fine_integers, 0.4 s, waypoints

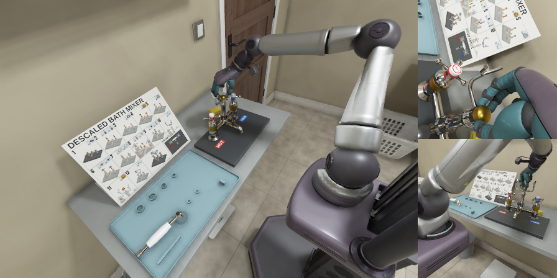R 585 -110 1026, 14 -5 -99, 64 76 5, 18, tips 15 30 124, 24 63 125, 6 63 125, -10 40 64, -21 39 58. Base. Camera 121 470 1504, 50 -50 -71, -76 -64 -9
58536,-11010,102631,10332,28049,11,1824,1547,2963,12371,2381,6280,12528,603,6293,12514,-969,4022,6404,-2110,3905,5762,0,0,0

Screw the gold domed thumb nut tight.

58536,-11010,102631,16477,25074,-496,187,1783,5466,11466,2180,4877,12027,596,4986,11912,-964,4019,5966,-2073,3946,5404,-5,-7,1
